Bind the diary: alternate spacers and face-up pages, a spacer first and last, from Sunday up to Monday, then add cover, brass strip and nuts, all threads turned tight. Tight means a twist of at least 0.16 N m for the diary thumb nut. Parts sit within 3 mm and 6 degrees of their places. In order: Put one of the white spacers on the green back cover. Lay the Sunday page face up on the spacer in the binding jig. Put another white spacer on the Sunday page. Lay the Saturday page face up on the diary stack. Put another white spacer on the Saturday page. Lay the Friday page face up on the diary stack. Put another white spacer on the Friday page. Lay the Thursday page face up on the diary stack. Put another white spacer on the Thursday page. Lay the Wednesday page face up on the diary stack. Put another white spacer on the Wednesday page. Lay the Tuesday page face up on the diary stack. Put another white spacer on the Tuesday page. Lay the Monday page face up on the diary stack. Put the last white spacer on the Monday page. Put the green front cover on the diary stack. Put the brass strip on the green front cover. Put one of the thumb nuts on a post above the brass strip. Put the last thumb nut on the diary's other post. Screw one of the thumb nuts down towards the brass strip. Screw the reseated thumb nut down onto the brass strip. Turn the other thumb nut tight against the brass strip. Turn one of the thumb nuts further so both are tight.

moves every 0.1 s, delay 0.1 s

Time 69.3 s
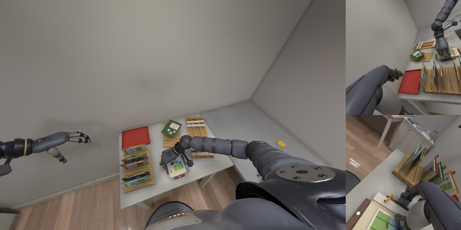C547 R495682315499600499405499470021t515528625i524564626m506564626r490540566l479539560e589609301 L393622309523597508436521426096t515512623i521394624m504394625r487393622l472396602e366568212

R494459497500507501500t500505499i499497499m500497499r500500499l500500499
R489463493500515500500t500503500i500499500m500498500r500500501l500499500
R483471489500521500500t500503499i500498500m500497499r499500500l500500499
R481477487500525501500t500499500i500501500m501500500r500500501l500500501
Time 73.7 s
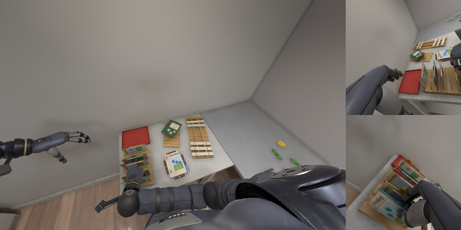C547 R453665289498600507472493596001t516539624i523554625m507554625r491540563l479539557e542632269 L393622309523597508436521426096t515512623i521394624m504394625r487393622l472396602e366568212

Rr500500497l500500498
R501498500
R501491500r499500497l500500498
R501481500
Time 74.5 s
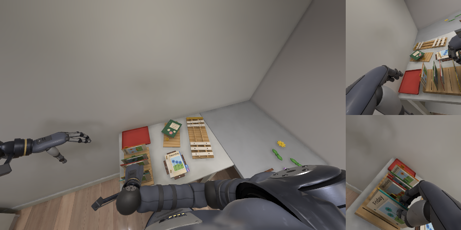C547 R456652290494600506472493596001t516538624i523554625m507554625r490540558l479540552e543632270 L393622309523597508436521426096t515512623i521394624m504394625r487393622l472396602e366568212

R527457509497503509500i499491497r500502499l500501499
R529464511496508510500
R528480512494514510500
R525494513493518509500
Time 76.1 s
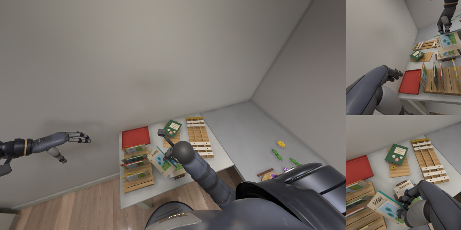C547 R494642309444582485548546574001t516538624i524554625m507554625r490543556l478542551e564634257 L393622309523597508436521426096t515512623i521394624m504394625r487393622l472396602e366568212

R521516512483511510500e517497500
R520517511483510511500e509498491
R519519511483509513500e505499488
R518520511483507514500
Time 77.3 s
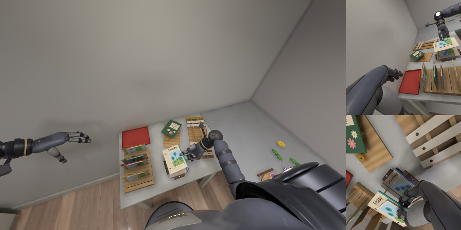C547 R515664322407515468513599507001t516538624i524554625m507554625r490543556l478542551e572632256 L393622309523597508436521426096t515512623i521394624m504394625r487393622l472396602e366568212

R501511500
hold
Ri497490496m499491497
hold
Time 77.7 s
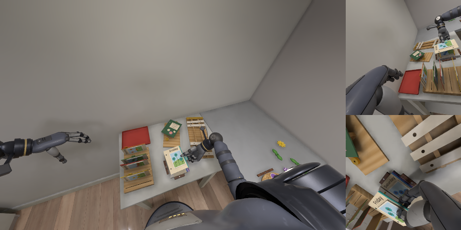C547 R516669322406510468509600503001t516538624i524554625m507554625r490543556l478542551e572632257 L393622309523597508436521426096t515512623i521394624m504394625r487393622l472396602e366568212

hold
hold
R501503499500501499500
R501506498499502499500e506499497
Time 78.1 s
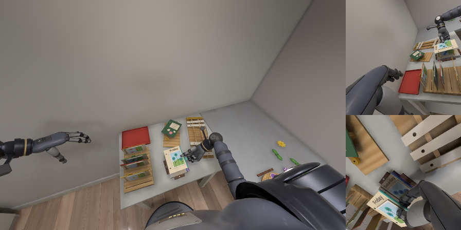C547 R516669322406510468510599503000t516538624i523554625m507553626r490543556l478542551e572632257 L393622309523597508436521426096t515512623i521394624m504394625r487393622l472396602e366568212

R500507497499502499500e509498498
R501507498e508498499
R501505500500501500500e505499500
hold
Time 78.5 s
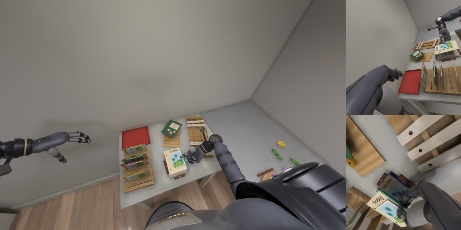C547 R516672322405511470511599502000t516538624i523554625m507553626r490543556l478542551e575632256 L393622309523597508436521426096t515512623i521394624m504394625r487393622l472396602e366568212

hold
hold
R500498500501499499500
R500497501502498498500
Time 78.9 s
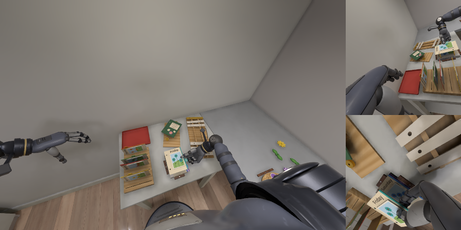C547 R516672322405511471511599502000t516538624i523554625m507553626r490543556l478542551e575632256 L393622309523597508436521426096t515512623i521394624m504394625r487393622l472396602e366568212

R500499502502497498500
hold
R501501501501499499500
Ri498491496m498491495
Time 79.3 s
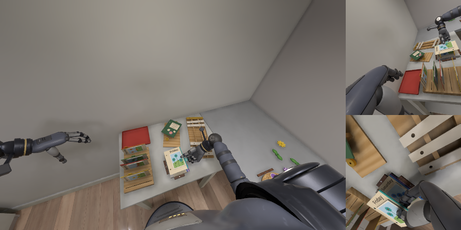C547 R516672322406514468513599504000t516538624i523554625m507553626r490543556l478542551e576631257 L393622309523597508436521426096t515512623i521394624m504394625r487393622l472396602e366568212

hold
hold
R500502501501499501500
R500504501502498501500m500492496
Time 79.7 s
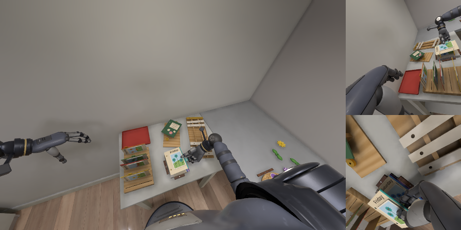C547 R517672322407515468514599505000t516538624i523554625m505553625r490543556l478542551e576631258 L393622309523597508436521426096t515512623i521394624m504394625r487393622l472396602e366568212

R500505501
R500506500
hold
hold
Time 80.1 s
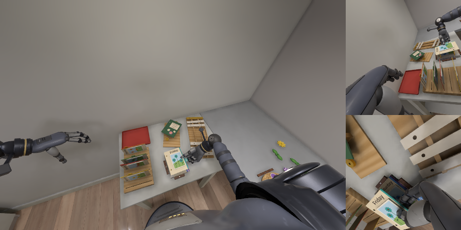C547 R517675322407515466513599507000t516538624i523554625m505553625r490543556l478542551e576631258 L393622309523597508436521426096t515512623i521394624m504394625r487393622l472396602e366568212

hold
R500500499500501500500
R500500499500502500500
R500500499500502500500
hold
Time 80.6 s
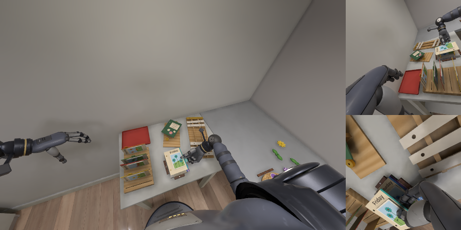C547 R517675322407515468513599507000t516538624i523554625m505553625r490543556l478542551e575631257 L393622309523597508436521426096t515512623i521394624m504394625r487393622l472396602e366568212

hold
hold
hold
R500505500501500497500t501515495i499492497m501494497
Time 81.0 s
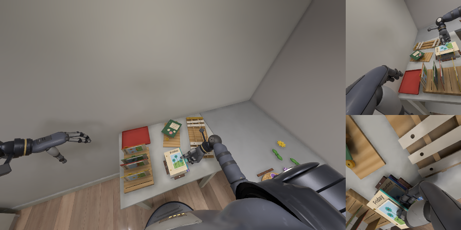C547 R516675322406515468513599507000t516538624i523554625m505553625r490543556l478542551e575631257 L393622309523597508436521426096t515512623i521394624m504394625r487393622l472396602e366568212

R500510500502500494500t501512496i499493497m501495497
R499510500503500491500t500510497i499495498m500496498
R498508499504500488500t500508498i499496499m499496499
R498504499505500485500t500503499i500499499m500498499
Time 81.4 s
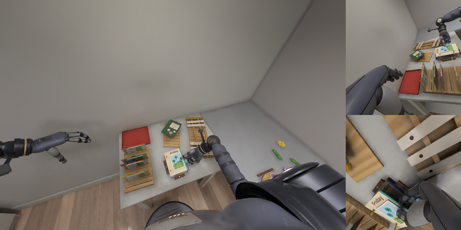C547 R516678322408523469521597509001t515537624i524554625m506554625r490543556l478542551e575632257 L393622309523597508436521426096t515512623i521394624m504394625r487393622l472396602e366568212

R498500499505500483500t500499500i500501500m500500499
R499498499505501482500t500498500i500502500m500502500
R499498500505501482500t500497500i500503500m500503500
R499498499505500483500t500497500i500504500m500504500
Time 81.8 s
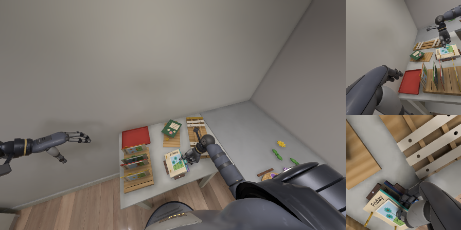C547 R516680322416546472544589516005t515535624i524555625m506555626r490543556l478542551e576631256 L393622309523597508436521426096t515512623i521394624m504394625r487393622l472396602e366568212

R499498500505500484500i500504500m500505500r500499501l500499501
R503500501504500487500t500499500r500497503l500500503
R507501503503500489500r500498506l500499504
R510501504503500491500l501497504
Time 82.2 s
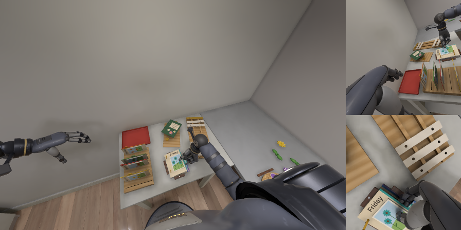C547 R517680322429566476563575522012t515533624i524560625m506560626r490541557l478541552e575632257 L393622309523597508436521426096t515512623i521394624m504394625r487393622l472396602e366568212

R510501503502500493500r500500503l501498504
R506501501r500500502l501499504
R502501500r500500502
Rr500500502
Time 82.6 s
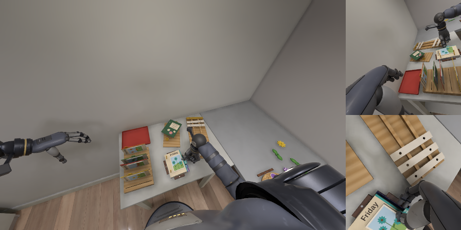C547 R521681324436574478570567524013t515533624i524560625m506561626r490540563l479539558e576631259 L393622309523597508436521426096t515512623i521394624m504394625r487393622l472396602e366568212

R500500500r500500502l500500501
R501499501r500500502
R508494503
R515489506501499499500t500496500i500505500m500504500
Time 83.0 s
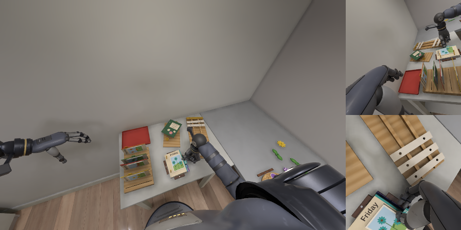C547 R521681324436574478570567524013t515533624i524560625m506561626r490540566l479539560e576631259 L393622309523597508436521426096t515512623i521394624m504394625r487393622l472396602e366568212

R519484511504492495500t500492500i500508500m500507500
R519481515507484491500
R516481517508478489500t500496500
R512484516509476488500
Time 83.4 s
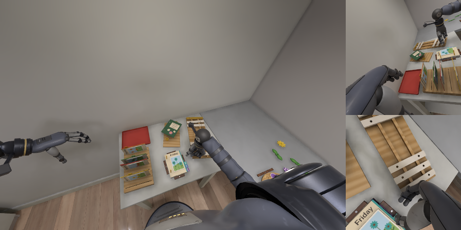C547 R529674329447581475571559540027t515526624i524568625m506568626r490540566l479539560e581629263 L393622309523597508436521426096t515512623i521394624m504394625r487393622l472396602e366568212

R510486516510476488500
R511488516510476488500
R513491517511476489500
R514494518512476491500
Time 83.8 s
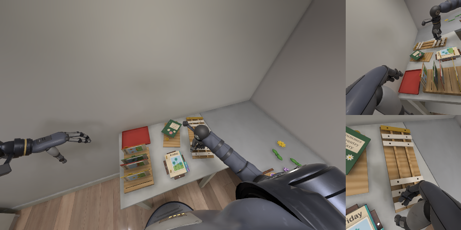C547 R535668336473592473559539571028t515525624i524568625m506568626r490540566l479539560e589624272 L393622309523597508436521426096t515512623i521394624m504394625r487393622l472396602e366568212

R515498519512475492500e526482508
R517502520513475494500e528480505
R519505521513475495500e528479501
R519507521513476496500e527480499
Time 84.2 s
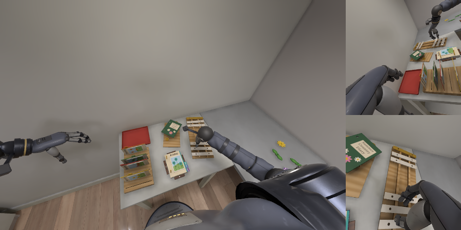C547 R543669345492598484532518593028t515525624i524568625m506568626r490540566l479539560e599617276 L393622309523597508436521426096t515512623i521394624m504394625r487393622l472396602e366568212

R518511520512477497500
R516515517511479497500
R510519510507487498500
R504520504
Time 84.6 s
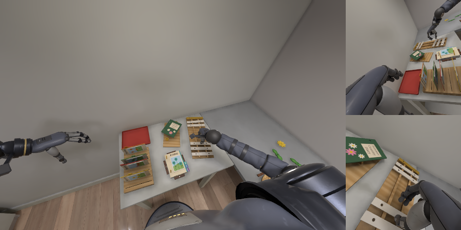C547 R550674353501600499500501600028t515525624i524568625m506568626r490540566l479539560e608609276 L393621309523597508436521426096t515512623i521394624m504394625r487393622l472396602e366568212

R500513501
hold
hold
hold
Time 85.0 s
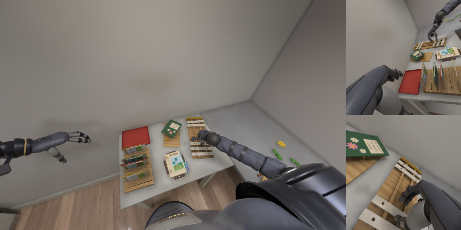C547 R551678354500600500499500600028t515525624i524568625m506568626r490540566l479539560e608610275 L393621309523597508436521426096t515512623i521394624m504394625r487393622l472396602e366568212

hold
R500507500
R500514500500500501500
R500516499
R500514499
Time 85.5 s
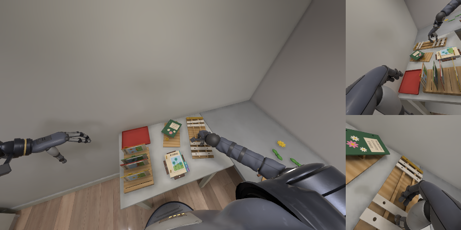C547 R550681354500600500499500600028t515525624i524568625m506568626r490540566l479539560e607611274 L393621309523597508436521426096t515512623i521394624m504394625r487393622l472396602e366568212

hold
R500503500
hold
Rt500506500i500492500m500494499
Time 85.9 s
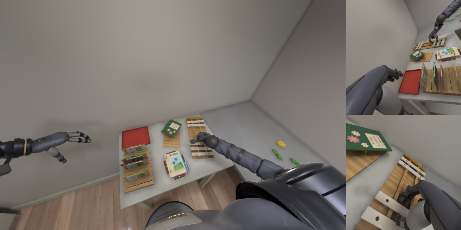C547 R550685354499600500499500600028t515525624i524568625m506568626r490540566l479539560e605613274 L393621309523597508436521426096t515512623i521394624m504394625r487393622l472396602e366568212

Ri500490500
Rt500506500i500495500m500494500
Rt500500499i499500500m500495500
Rt501505498i499498499m500499499
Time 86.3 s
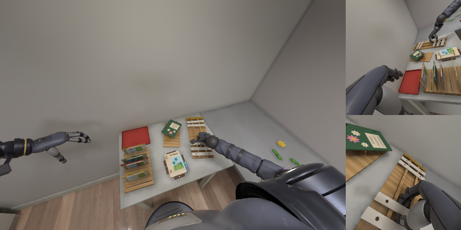C547 R550685354499600500499500600019t515528625i524562626m506563625r490540566l479539560e605613274 L393621309523597508436521426096t515512623i521394624m504394625r487393622l472396602e366568212

Rt501507498i499496499r500500497l500500498
Rl501500497
Rt500506499m500498499r500500497
Rr500500497l501500497
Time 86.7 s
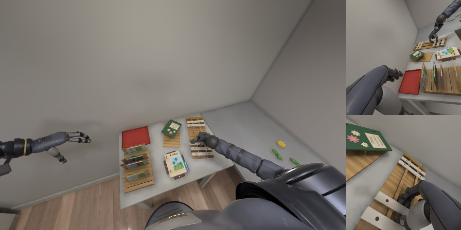C547 R550685354499600500499500600018t515529624i524562626m506563625r490540564l479539558e605613274 L393621309523597508436521426096t515512623i521394624m504394625r487393622l472396602e366568212

hold
hold
R500490500r500501498l500501499
R499481499500498500500
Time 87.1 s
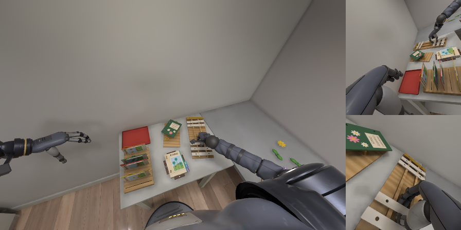C547 R550685354499600500499500600018t515529624i524562626m506563625r490540561l479539555e605613274 L393621309523597508436521426096t515512623i521394624m504394625r487393622l472396602e366568212

R493476495500492500500
R487476490500487500500
R483477487500483500500
R481480486500481500500
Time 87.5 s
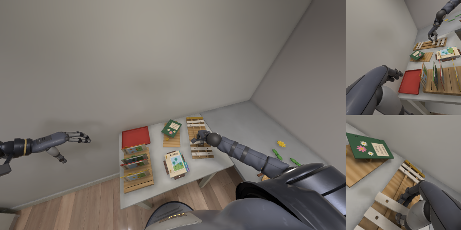C547 R547676352500600500489500599018t515529624i524562626m506563625r491541559l479540554e610608275 L393621309523597508436521426096t515512623i521394624m504394625r487393622l472396602e366568212

R481483487500481500500
R481485487500482500500
R482488487500482500500e507485511
R481491486500481501500
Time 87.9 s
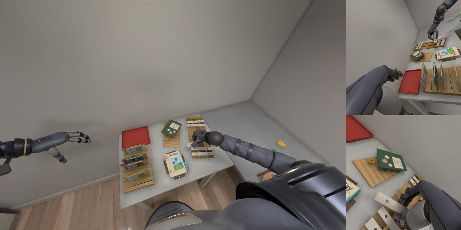C547 R539668346500600500462500592018t515529624i524562626m506563625r491541559l479540554e614602278 L393621309523597508436521426096t515512623i521394624m504394625r487393622l472396602e366568212

R482493487500481501500
R481495487500482500500
R481497487500482500500
R481499486500481500500
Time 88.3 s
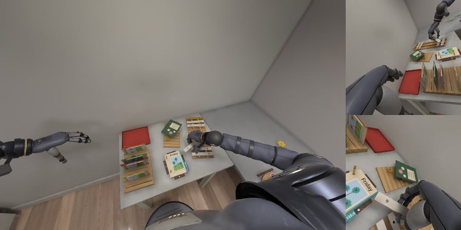C547 R531665340500600501438499579018t515529624i524562626m506563625r491541559l479540554e615598283 L393622309523597508436521426096t515512623i521394624m504394625r487393622l472396602e366568212

R482500486500481500500
R481500487500482500500
R481500487499482500500
R481500487499481501500
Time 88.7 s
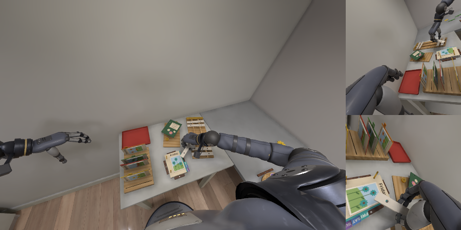C547 R523665334500600501419500558018t515529624i524562626m506563625r491541559l479540554e614597287 L393622309523597508436521426096t515512623i521394624m504394625r487393622l472396602e366568212

R481500487500481501500
R481500487500482500500
R481500486500482500500
R482500486500481500500
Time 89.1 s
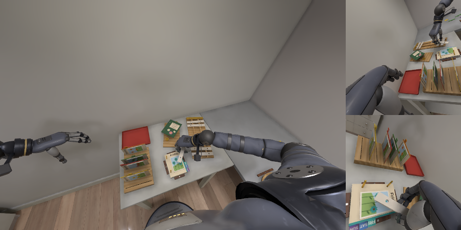C547 R515665329500600501406499534018t515529624i524562626m506563625r491541559l479540554e610597293 L393622309523597508436521426096t515512623i521394624m504394625r487393622l472396602e366568212

R482500486500481500500
R481500487500482500500
R481501487500482500500
R481500487500481500500
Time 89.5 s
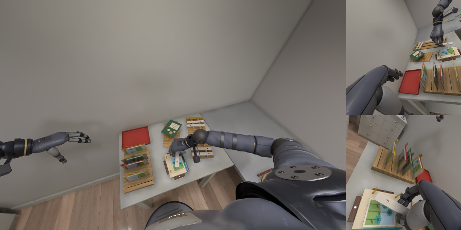C547 R507665323500600501400500507018t515529624i524562626m506563625r491541559l479540554e604599298 L393622309523597508436521426096t515512623i521394624m504394625r487393622l472396602e366568212

R481500487500481500500
R482501487500482500500
R484506488500485500500
R487511491499488500500
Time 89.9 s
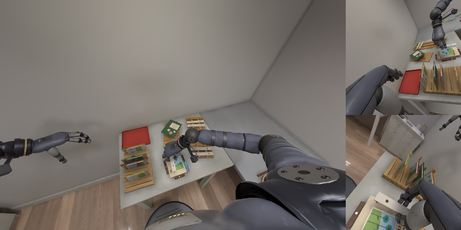C547 R499666317500600501402500479018t515529624i524562626m506563625r491541559l479540554e597601303 L393622309523597508436521426096t515512623i521394624m504394625r487393622l472396602e366568212

R493514495499493500500
R498515498
R501510499
hold
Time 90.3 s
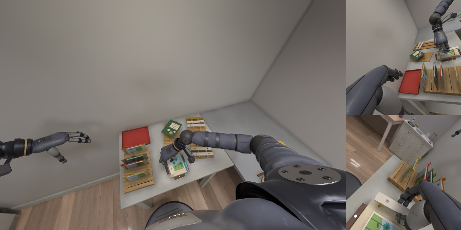C547 R495671314500600500405500468018t515529624i524562626m506563625r491541559l479540554e591605304 L393622309523597508436521426096t515512623i521394624m504394625r487393622l472396602e366568212

hold
hold
R499501501499502500500
R500502501498503501500
